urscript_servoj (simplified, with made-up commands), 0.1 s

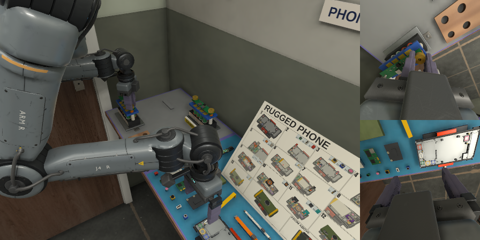R joints -29 -9 17 124 7 -94 -27, 240 -330 926, 0 0 -100, 0 -100 0, 94. L joints -29 3 -6 122 6 -93 -45, 263 227 916, 0 -1 -100, -71 -70 0, 23. Torso joints 606. Base. Camera 0 -640 1497, 40 69 -60, 86 -51 -2
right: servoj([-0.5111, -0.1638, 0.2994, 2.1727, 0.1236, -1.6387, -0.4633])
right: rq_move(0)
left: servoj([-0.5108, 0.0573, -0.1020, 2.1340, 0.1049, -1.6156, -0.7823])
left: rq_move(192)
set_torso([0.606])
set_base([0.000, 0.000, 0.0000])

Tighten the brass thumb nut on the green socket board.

right: servoj([-0.5119, -0.1645, 0.3005, 2.1735, 0.1235, -1.6389, -0.4645])
left: servoj([-0.5154, 0.0098, -0.0381, 2.1323, -0.0791, -1.6152, -1.1312])
left: rq_move(216)
set_base([0.000, 0.000, -0.0003])
